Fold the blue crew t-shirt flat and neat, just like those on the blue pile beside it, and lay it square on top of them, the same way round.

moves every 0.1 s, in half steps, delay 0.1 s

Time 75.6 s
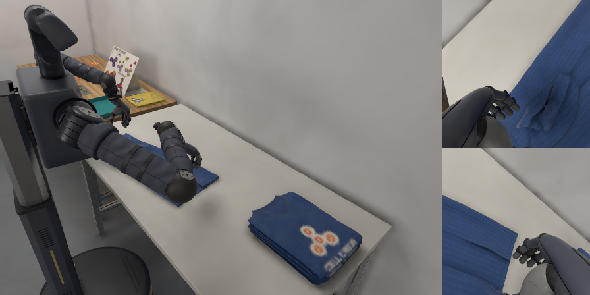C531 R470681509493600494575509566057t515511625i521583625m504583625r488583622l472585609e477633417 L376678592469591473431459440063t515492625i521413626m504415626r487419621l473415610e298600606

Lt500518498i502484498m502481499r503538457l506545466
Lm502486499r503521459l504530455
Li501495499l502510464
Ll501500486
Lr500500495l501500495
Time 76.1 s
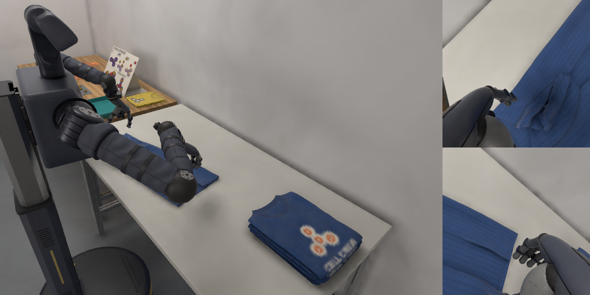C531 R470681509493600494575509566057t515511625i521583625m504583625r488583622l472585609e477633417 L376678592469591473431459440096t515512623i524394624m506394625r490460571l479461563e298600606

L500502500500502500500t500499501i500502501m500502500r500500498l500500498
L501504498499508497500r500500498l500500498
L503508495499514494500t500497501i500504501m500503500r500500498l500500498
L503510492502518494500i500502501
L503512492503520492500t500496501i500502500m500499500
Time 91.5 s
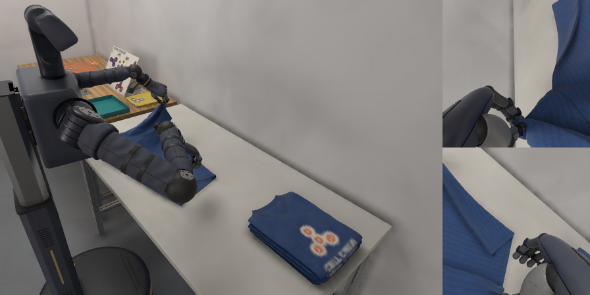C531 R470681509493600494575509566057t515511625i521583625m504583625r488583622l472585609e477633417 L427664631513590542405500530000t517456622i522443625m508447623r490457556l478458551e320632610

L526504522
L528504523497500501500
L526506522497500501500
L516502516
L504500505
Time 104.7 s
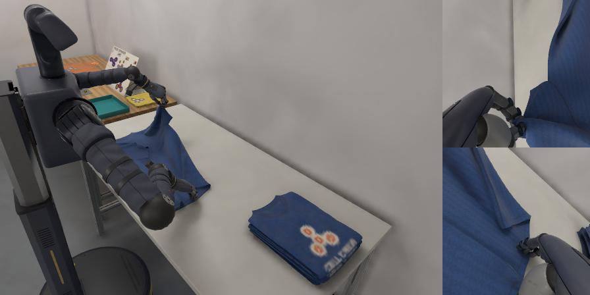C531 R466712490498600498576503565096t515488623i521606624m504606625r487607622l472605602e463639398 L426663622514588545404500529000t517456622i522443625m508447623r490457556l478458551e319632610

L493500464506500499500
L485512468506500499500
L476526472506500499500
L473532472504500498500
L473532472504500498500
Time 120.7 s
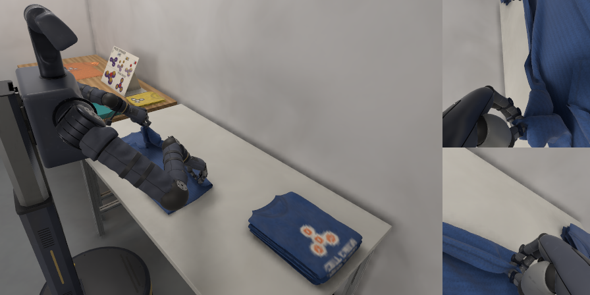C531 R482703518502600501594498535000t518546621i523559626m504555624r488553622l472554609e469652429 L408681600518579559404501529000t517456622i522443625m508447623r490457556l478458551e301629603

R533492505499490504500 L524474526496500502500
R533492505499488504500 L523474523496500502500
R530492506498488503500e514478500 L522474522496500502500
R529492507498490503500 L522474522496500499500
R532492507498490503500 L523476523496500499500
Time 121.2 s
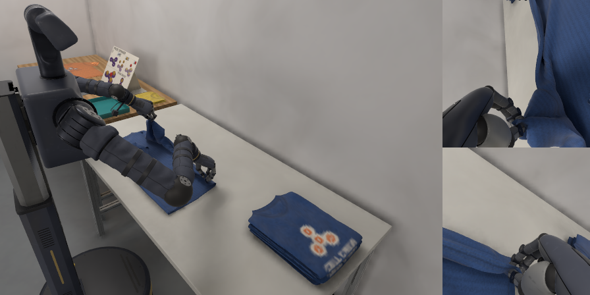C531 R490701520499600499590502544000t518546621i523559626m504555624r488553622l472554609e473647428 L414674606517582555404500529000t517456622i522443625m508447623r490457556l478458551e306629605

R532492507498488503500 L524474521496500502500
R530492506499488504500 L523474523496500502500
R530492506499490504500 L523474523497500501500
R532492507498490503500 L523476523496500499500
R531496511497490505500 L523482523494500501500
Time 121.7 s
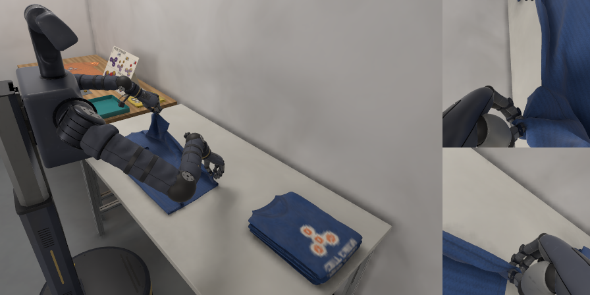C531 R498699522495600497585506553000t518546621i523559626m504555624r488553622l472554609e475643429 L421668612516584552404500529000t517456622i522443625m508447623r490457556l478458551e311631607

R531500516497490505500 L525490524496500502500
R531502518497490505500 L528494523496500502500
R531502518497492505500 L526492522494500501500
R531502518497492505500 L525492524494500501500
R530502520497492505500 L525492524494500501500
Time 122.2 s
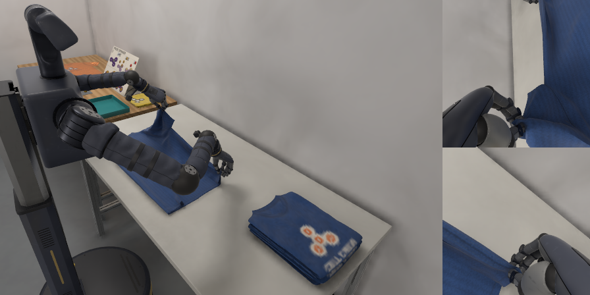C531 R507699526490599492579512560000t518546621i523559626m504555624r488553622l472554609e477641435 L428665618515587547404500529000t517456622i522443625m508447623r490457556l478458551e319634609

R531502518497490505500 L525492524494500501500
R528502516497490505500 L524494521494500501500
R518502509 L516496513
hold
hold
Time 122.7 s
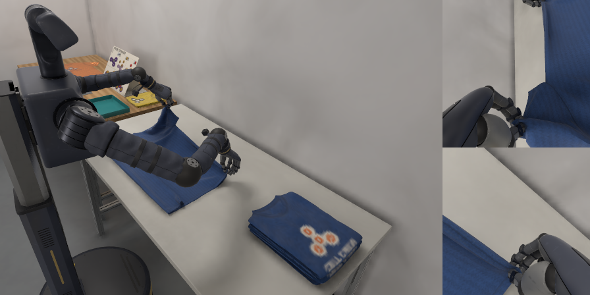C531 R513700530487598489574517565000t518546621i523559626m504555624r488553622l472554609e478639442 L433664623513589543404500529000t517456622i522443625m508447623r490457556l478458551e327636610

hold
hold
hold
hold
hold
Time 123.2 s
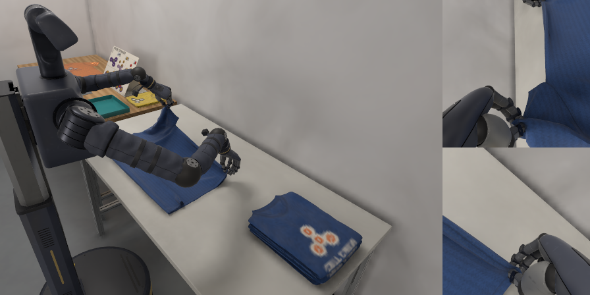C531 R513700530487599489574517565000t518546621i523559626m504555624r488553622l472554609e478639442 L433664623514589544404500529000t517456622i522443625m508447623r490457556l478458551e327636610

hold
hold
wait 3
R491496492 L487496494503500499500
R482492481501500498500e503492473 L476494489
R478490476 L469494484504500501500
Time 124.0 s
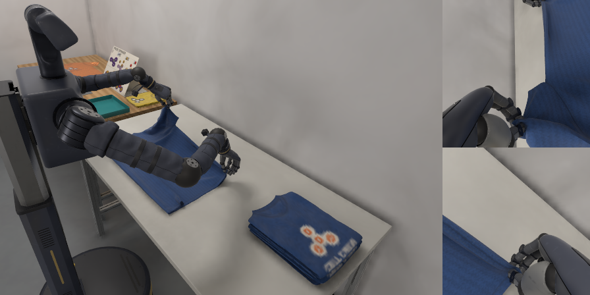C531 R512700530487599489574517565000t518546621i523559626m504555624r488553622l472554609e478639441 L432664623514589544404500529000t517456622i522443625m508447623r490457556l478458551e326636610

R478490478501500498500 L471496483504500501500
R478492478501500498500 L472494484504500498500
R480494479501500498500 L474498485504500498500
R482498483502500497500 L472512481506500499500
R486504486503500495500 L469526474506500499500
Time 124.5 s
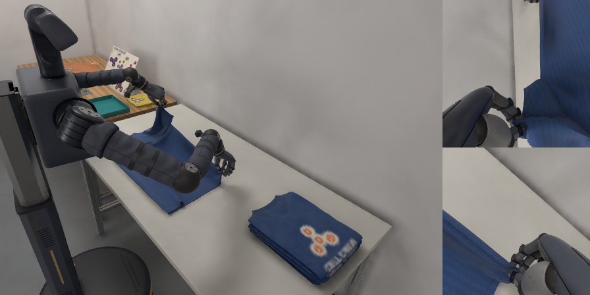C531 R507697524489599490575514565000t518546621i523559626m504555624r488553622l472554609e478638433 L425662619515587548404500529000t517456622i522443625m508447623r490457556l478458551e317631609

R487506487503500495500 L468532472
R486506488504500498500 L468532472504500501500
R486506488505500496500 L468532472506500499500
R486508488503500495500 L468532472506500499500
R486506488503500495500 L468532472506500499500
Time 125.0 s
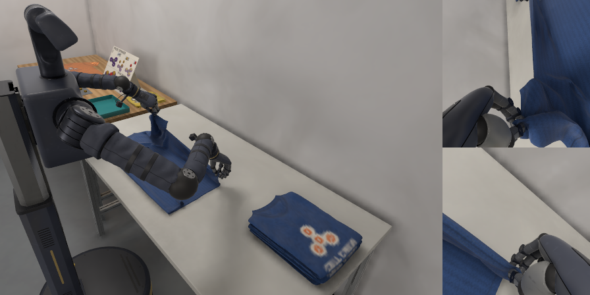C531 R503699520494600494575509565000t518546621i523559626m504555624r488553622l472554609e476639427 L416670612515584552404500529000t517456622i522443625m508447623r490457556l478458551e308627607

R486506488505500496500 L470532473506500499500
R487506487505500496500 L470532473504500498500
R486506488503500495500 L468534472504500498500
R486506488503500495500 L468534472506500499500
R486508488503500495500 L468532472506500499500
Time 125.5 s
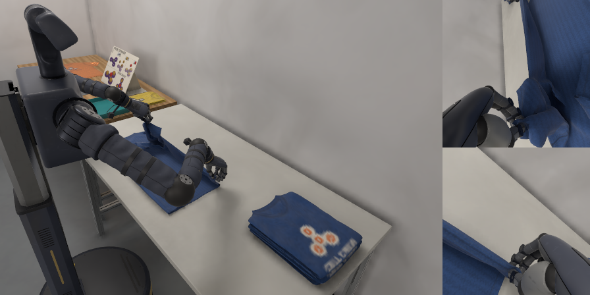C531 R500700517498600498576503565000t518547621i523559626m504555624r488553622l472554609e474641422 L408679604517581556404500529000t517456622i522443625m508447623r490457556l478458551e301623605

R488508489504500498500 L468532472506500499500
R489510491504500498500 L468532472506500499500
R491510492502500497500 L470534470
R489510491502500497500 L468534472506500499500
R489510491502500497500 L468532472e488508489
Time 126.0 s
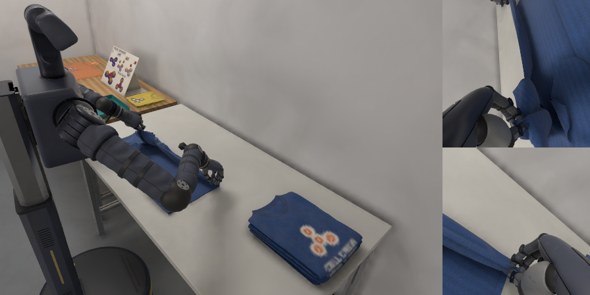C531 R497703515502600501576498566000t518547621i523559626m504555624r488553622l472554609e472642418 L399688596518578560404500529000t517456622i522443625m508447623r490457556l478458551e297623602

R489510491503500495500 L468532472506500499500e486510488
R489510491 L470532473506500499500e487516484
R489510491504500498500 L468532472506500499500
R489510491504500498500 L468532472506500499500
R489510491503500495500 L468534472506500499500
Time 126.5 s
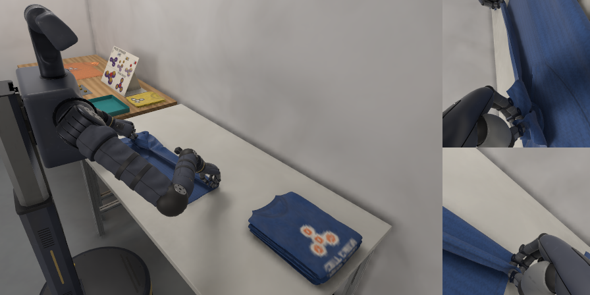C531 R494706512505600504575494565000t518547621i523559626m504555624r488553622l472554609e470644414 L391697589519575564404500529000t517456622i522443625m508447623r490457556l478458551e293627598

R489510491503500495500 L468534472506498499500
R489510491 L471530476504498498500
R494506494501500498500 L482518483503500499500
L494508494
L500502500
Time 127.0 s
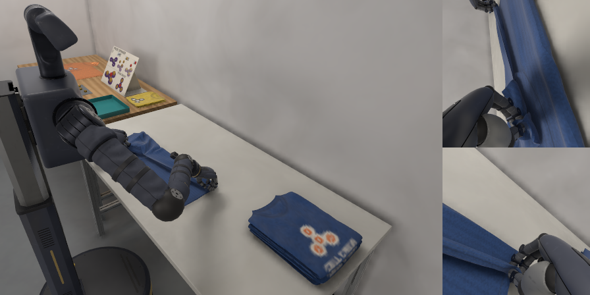C531 R491708510508599506575490565000t518547621i523559626m504555624r488553622l472554609e468645411 L384704582520572567404500529000t517456622i522443625m508447623r490457556l478458551e288632592

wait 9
Rt501522488
hold
hold
hold
hold
hold
R505494503499500502500 L515480517497502501500
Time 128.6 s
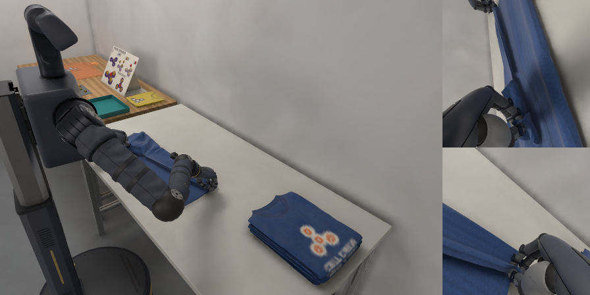C531 R491708510508599506575490565000t518547621i523559626m504555624r488553622l472554609e468645411 L384705582520572567404499529000t517456622i522443625m508447623r490457556l478458551e288632592

R511488509498500503500e514488512 L531458533494502501500
R514486512497500505500 L539450538494502501500
R514488512497500505500 L539450538494502501500
R512486511497500505500 L538450537494502501500
R511486509 L538448537494502501500
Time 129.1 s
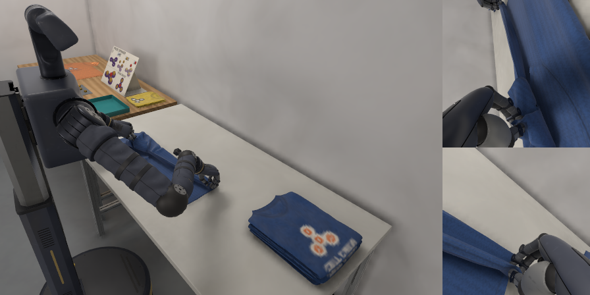C531 R494705512505600504575494565000t518547621i523559626m504555624r488553622l472554609e471643414 L391695590520575563405500530000t517456622i522443625m508447623r490457556l478458551e293624599

R512486511498500503500 L537450539494502501500
R514486512497500505500 L538450540494502501500
R514486512497500505500 L538452540494502501500
R512488511495498504500 L539452538494502501500
R516490513495500504500 L539460538494504501500
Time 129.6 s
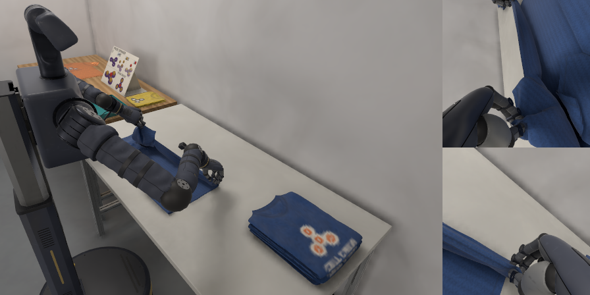C531 R497702515501600501575498566000t518547621i523559626m504555624r488553622l472554609e473641418 L402682600520578559405500532000t517456622i522443625m508447623r490457556l478458551e298616605

R519492515496500507500 L540466537494506501500
R521494516494500508500 L542470538493506503500
R521492519493500507500 L544472539493506503500
R521492519494500506500 L544472539493508503500
R519492518494500506500 L542472538493508503500
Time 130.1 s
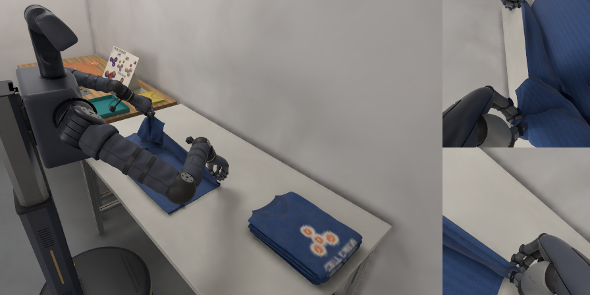C531 R502700519495600496575507566000t518547621i523559626m504555624r488553622l472554609e476640425 L413672611521582554407500537000t518456622i522443625m508447623r490457556l478458551e303621607

R521492516494500506500 L542470538494506501500
R521494516496500507500 L542474538494506501500
R521500516496500507500 L543498536496508502500
R521504516494500506500 L543524536497510501500
R519508518495500504500 L543536536497510501500
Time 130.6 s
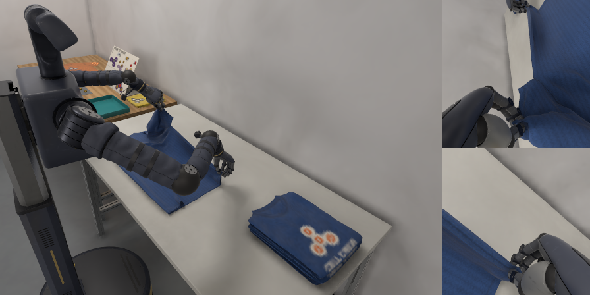C531 R507698524489599491574515565000t518547621i523559626m504555624r488553622l472554609e478639433 L425667621523585547410500543000t518456622i522443625m508447623r490457556l478458551e314629609

R519508518495500504500 L543538536499508502500
R519508518497500505500e505492532 L543536536500508500500
R521508516497500505500 L544536534500510500500
R521506516495500504500 L543536536499510502500
R518508517495500504500 L542538535497508501500
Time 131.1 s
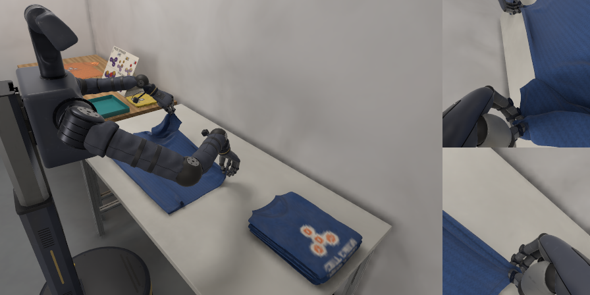C531 R512700528484598486573521565000t518547621i523559626m504555624r488553622l472554609e479638442 L437677631526586544414500551000t518456622i522443625m508447623r490457556l478458551e328639609

R516508513497500505500 L539540531498508499500
R512510511498500503500 L536544529500508500500
R511510509498500503500 L533546527499506502500
R511512509496500502500 L533546527499506502500
R511512509496500502500 L534548525499506502500
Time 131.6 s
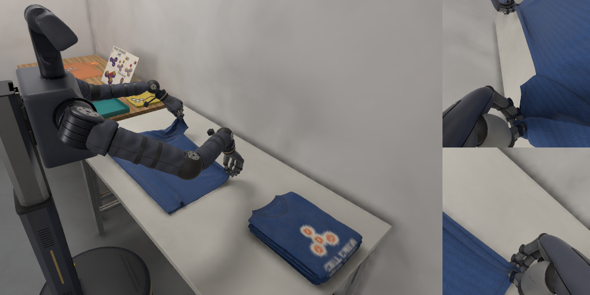C531 R516703532480596483572526564000t518547621i523559626m504555624r488553622l472554609e478638450 L448689639528587539418500558000t518456622i522443625m508447623r490457556l478458551e343645607

R511512509498500503500 L533548527499506502500
R513510509498500503500 L534548528500506500500
R513510509 L533544527500506500500
R512508508499500502500 L527536521500506500500
R507508507 L521526516500506500500
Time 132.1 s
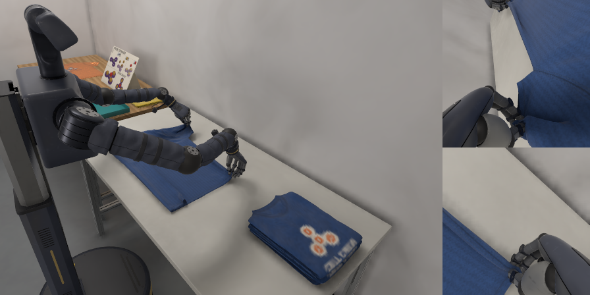C531 R519706534477595480571530563000t518547621i523559626m504555624r488553622l472554609e477638458 L457702646530588536422500563000t518456622i522443625m508447623r490457556l478458551e362647603

R506506506 L517522514
R504506505 L516520513502504501500
L509512508
L503504502
R500500500
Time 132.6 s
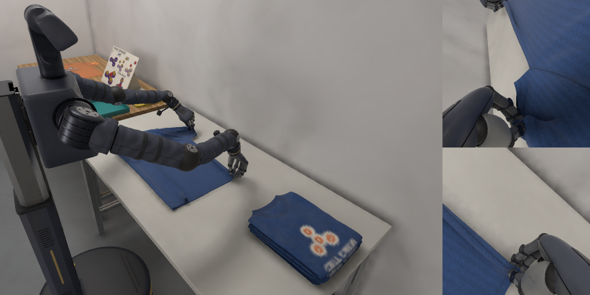C531 R521708536476595480571531563000t518547621i523559626m504555624r488553622l472554609e476638461 L462708649531588535425500566000t518456622i522443625m508447623r490457556l478458551e376643599

hold
hold
hold
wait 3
Lt500482492i499514495m498508496r500501502l501501501
Lt498496499i500506498m498501500r500501503l500501503
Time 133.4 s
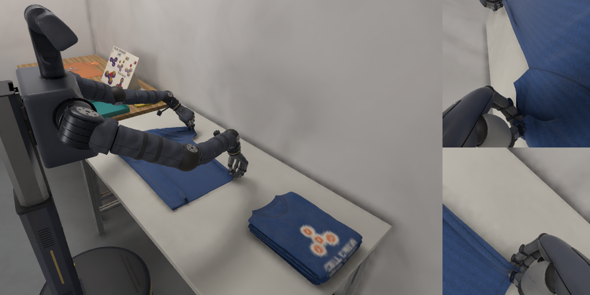C531 R521708536477595480571531563000t518547621i523559626m504555624r488553622l472554609e476638462 L462708649531588535425500566000t518456622i522443625m508447623r490457556l478458551e376643599

Lt497507502i501500500m499496502r500502508l500502504
Lt497509502i500499500m499495502r500502507
Lt497509501m500494501l501501505
Lt499504501i500499500m500497501r500500502l501501504
Lm500499500r500500502
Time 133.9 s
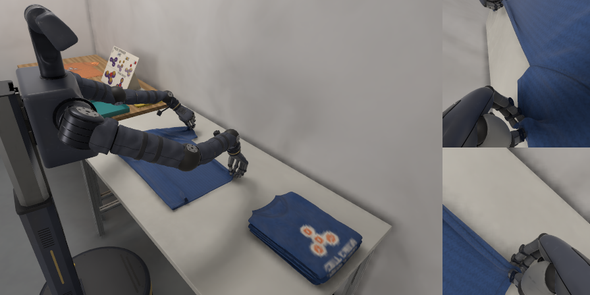C531 R521708536477595480571531563000t518547621i523559626m504555624r488553622l472554609e476638462 L462708650531588535425500566007t515465624i523442626m506442626r490460564l478460556e376643599

Lt500503500i500496500m500497500
Ll500500501
L502500501
Lt500501500
Lt500503500i500497500m500497500
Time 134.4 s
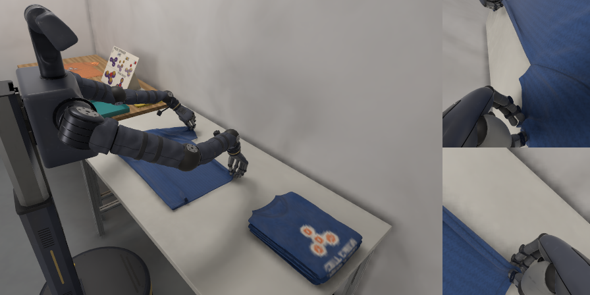C531 R521708536477595480571531563000t518547621i523559626m504555624r488553622l472554609e476638462 L462708650531588535425500566015t515468624i523438626m506438626r490460566l479461560e377643599

Lt500504500i500496500m500496500
hold
hold
Lt500503500i500497500m500497500
Lt500504500i500496500m500496500
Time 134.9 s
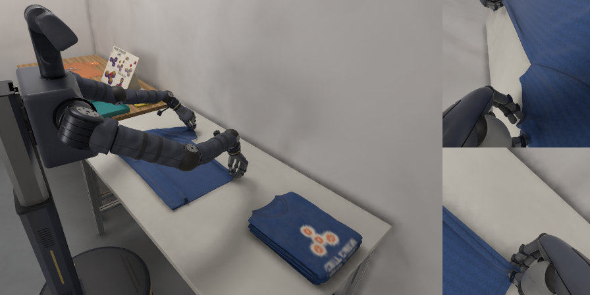C531 R521708536477595480571531563000t518547621i523559626m504555624r488553622l472554609e476638462 L462708650531588535425500566023t515472624i523434626m507434626r490460566l479461560e377642599

hold
hold
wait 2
Lt501503500i500497500m500497500
L499500502t501504500i500496500m500496500
hold
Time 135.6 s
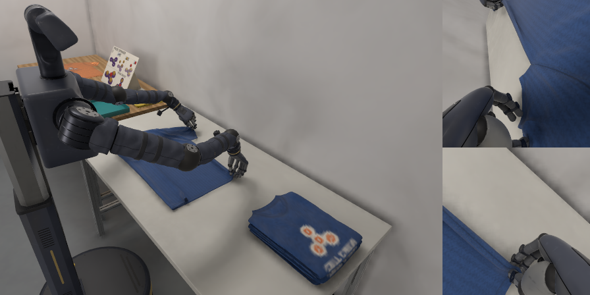C531 R521708536477595480571531563000t518547621i523559626m504555624r488553622l472554609e476638462 L462708650531588535425500566033t515477624i523429626m507429626r490460566l479461560e377642599

Lt500502500
hold
hold
Lt500503500i500497500m500497500
Lt500504500i500496500m500496500
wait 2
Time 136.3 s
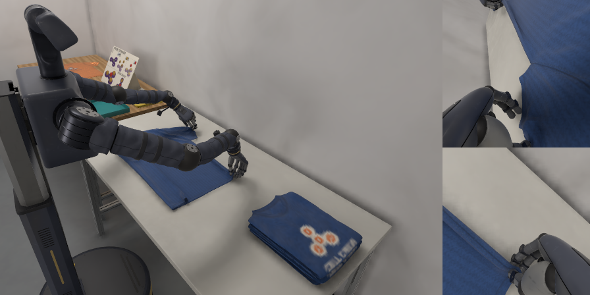C531 R521708536477595480571531563000t518547621i523559626m504555624r488553622l472554609e476638462 L462708650531588535425500566044t515483624i524423626m507423626r490460566l479461560e377642599

L500500500
hold
L500498500498498499500t500503500i500497500m500497500
L498488499496492502500
L497476501495488504500t500503500
L494470501494486506500t500504500i500497500m500497500
L494470501492484504500i500497500
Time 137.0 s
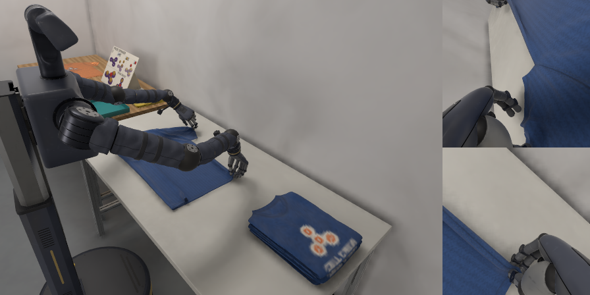C531 R521708536477595480571531563000t518547621i523559626m504555624r488553622l472554609e476638462 L461706650528590535422500562051t515486624i524420626m507420626r490460566l479461560e374643600

L494472501492484504500t500505500i500495500m500495500
L497474501492484504500t500503500m500497500
L497480501491480503500t500503500m500497500
L497490498490476501500i500498500
L494496498489474498500
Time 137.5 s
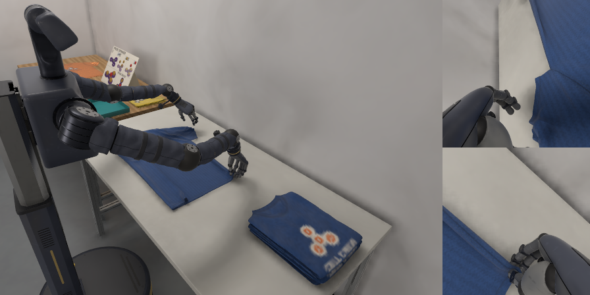C531 R521708536477595480571531563000t518547621i523559626m504555624r488553622l472554609e476638462 L460699650519593532412501548062t515491624i524415626m507415626r490460566l479461560e369642603

L496496499491472496500t500501500m500499500
L497494501492472497500
L496494499491472499500t500501500i500499500m500499500e478498507
L496494499489474498500
L496496499489474498500t500501500m500499500
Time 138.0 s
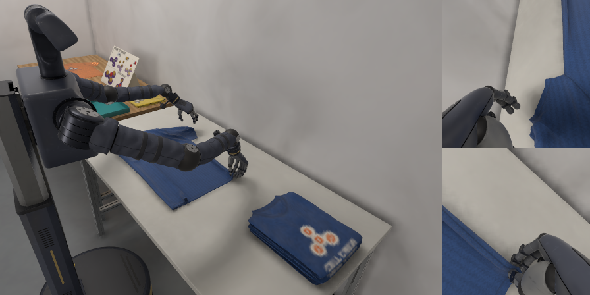C531 R521708536477595480571531563000t518547621i523559626m504555624r488553622l472554609e476638462 L459698650513595527403506524064t515493624i524413626m507413626r490460566l479461560e363644604

L496496499489472498500t500501500
L497496498489472498500t500502500i500499500m500499500
L496496499492474497500t500501500
L496494499492474497500t500501500m500499500
L496494499489472498500
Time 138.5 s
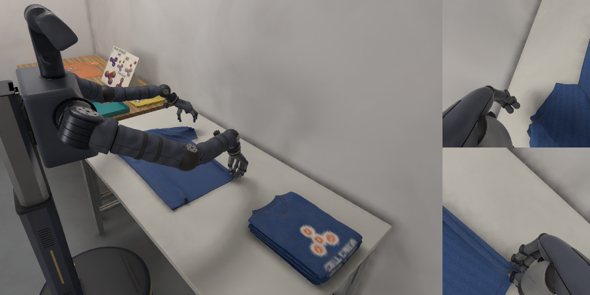C531 R521708536477595480571531563000t518547621i523559626m504555624r488553622l472554609e476638462 L457697649509597521400510498067t515494625i524412626m507412626r490460566l479461560e359645605

L496496499489472498500t500501500i500499500m500499500
L496496499491472499500
L496494499491472499500t500501500i500499500m500499500
L496494499489474498500t500501500
L494496498489474498500t500502500i500499500m499499500
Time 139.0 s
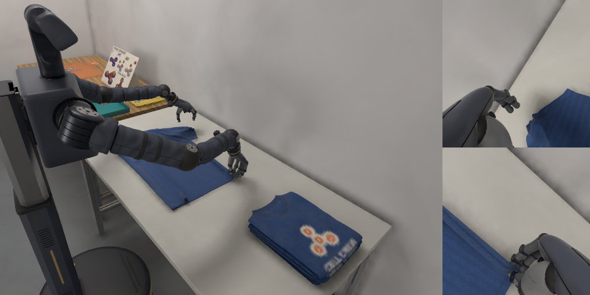C531 R521708536477595480571531563000t518547621i523559626m504555624r488553622l472554609e476638462 L456695649506599514405510471069t515495625i524411626m507411626r490460566l479461560e357646604

L496496499491472499500t500501500
L496496499491472499500t500501500i500499500m500499500
L497494498491474496500
L497496498492476497500
L496498499496484499500
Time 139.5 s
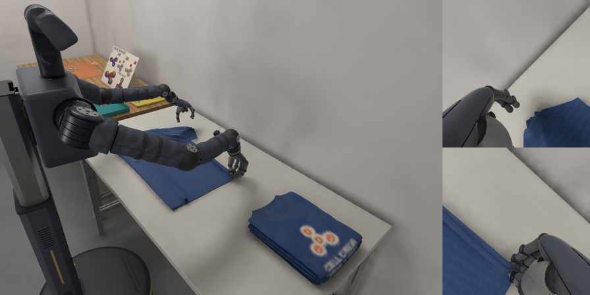C531 R521708536477595480571531563000t518547621i523559626m504555624r488553622l472554609e476638462 L455694649506600506416508447071t515497625i524410626m506410626r490460566l479461560e357647603

L498498499497494501500
hold
L500500500
Li500499500
Lt500502500i500497500m500498500
Lt500507500i499492500m499494500r500502512l501501504
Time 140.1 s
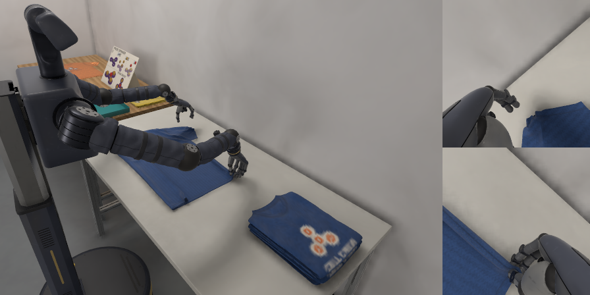C531 R521708536477595480571531563000t518547621i523559626m504555624r488553622l472554609e476638462 L454694649506600504420507441072t515497625i524409626m507410626r490460566l479461560e357648603

Lt500512499i498491500m498489500r498492537l501500525
Lt500513499i497492500m498487500r496455553l497476545
Li498492498m498490499r496439541l492442539
Lr498450516l492438516
Lm500498500r501475501l496463498
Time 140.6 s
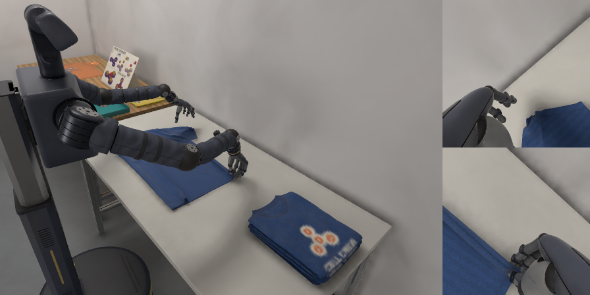C531 R521708536477595480571531563000t518547621i523559626m504555624r488553622l472554609e476638462 L454694649506600504419507441096t515511623i521397625m504395625r486412624l474422610e357648603

Lr501487498l500488495
Ll501494497
Ll500495497
hold
hold
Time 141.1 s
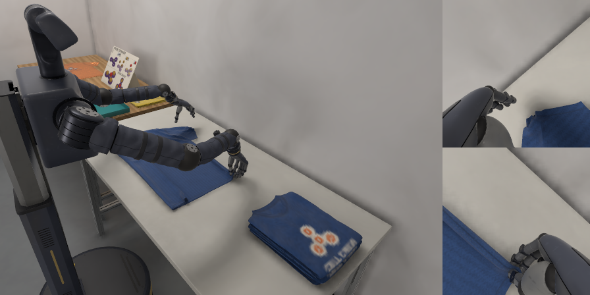C531 R521708536477595480571531563000t518547621i523559626m504555624r488553622l472554609e476638462 L454694649506600504420507441096t515512623i521396625m504394626r487393622l472398603e357648603

hold
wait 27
L478502478501496498500t500499501i501500500m500502500r500502500l499500500
L458504455501490498500t500497502i500502501m500504500r500504500l500501501
L449506447501488498500e433514499
L449506447501488498500t500496501i500503500m500503500r500503500l500502501
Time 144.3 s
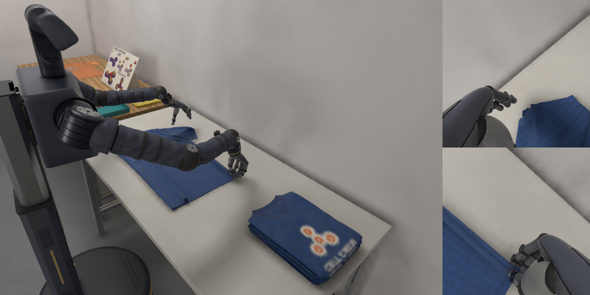C531 R521708536476595480571531563000t518547621i523559626m504555624r488553622l472554609e476638462 L449695643507600505423508437096t515511623i521397625m504396626r487396622l472398604e351650603

L451508448501490498500t500495502i500501501m500501500r500502500
L453506447501490498500t500488503i500505501m500503500r500504500l500502501
L451506448502488501500t500498501i500501501m500501500
L451506448500488500500t500491501i500506501m500503500r500504500l500503501
L451506448500490500500t500504498i500501499m500503500l500499500
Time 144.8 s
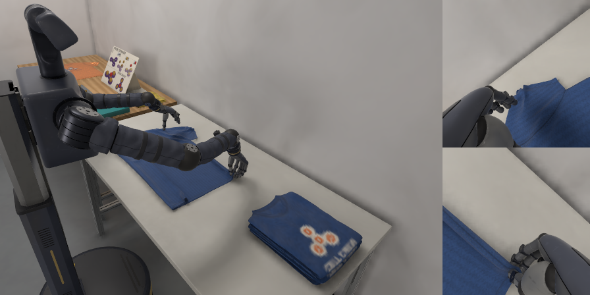C531 R521708536476595480571531563000t518547621i523559626m504555624r488553622l472554609e476638462 L435696628507599508430511429086t515502626i521401626m504399625r487401622l472401605e335653601

L451508448501490498500t500502499i500501499m500505500r500503500l500499500
L451508448501488498500t500502499i500500499m500504500l500502501
L452508446500488500500t500494501i500502501m500502500r500504500l501506503e462502489
L451506448502490501500t501482501i500508501m500504500e463500490
L452506449503490499500t500499500i500503500m500505500r500504500l500502501e464502486
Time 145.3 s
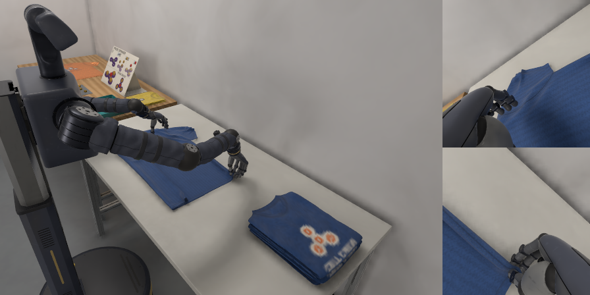C531 R521708536477595480571531563000t518547621i523559626m504555624r488553622l472554609e476638462 L422698614508599510438513423079t515499625i521405626m504405625r487406622l473406607e322655597

L451506448501488498500t500503499i500500499e465504484
L454508450500488500500t500505499i500500499m500504500r500503500l500503501e471504483
L467516466500490500500t500501499i500502499l500502501e482508483
L482526483500492500500t500499499i500504500m500503500r500503500l500503501
L489530491499494502500t500498500i500503500
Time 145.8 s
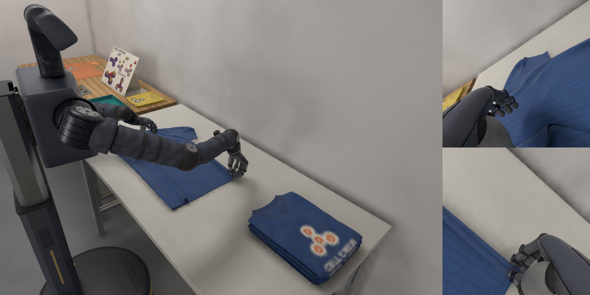C531 R521708536477595480571531563000t518547621i523559626m504555624r488553622l472554609e476638462 L411701603508599512446515417071t515496625i521410625m504411625r487410622l472409608e313656593

L490528493499494502500t500496500i500504500m500503500r500504500l500503501
L488528492500492500500t500494500
L490526493500492500500t501483499i500508500m500505499r500502500l500501500
L499516504t500498500i500502500m500501500
L509504518t500504500i500499500
